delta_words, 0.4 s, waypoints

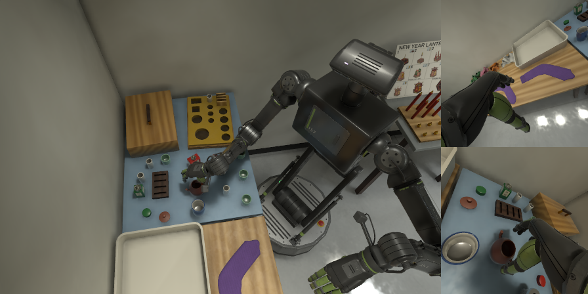R -111 1151 560, 0 100 0, -94 0 34, 86, tips 15 -4 125, 24 97 125, 7 97 125, -10 40 66, -21 39 59. L 318 893 140, 1 100 0, 94 -1 35, 96, tips 15 12 123, 21 -106 124, 4 -106 125, -13 -107 122, -28 -104 102. Base. Camera 1236, 0 84 54, 100 0 0

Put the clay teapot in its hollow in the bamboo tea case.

R down 18 away 2 open 1t500500500i500501500m500500500r500500500l500500500 L right 0 B500500500
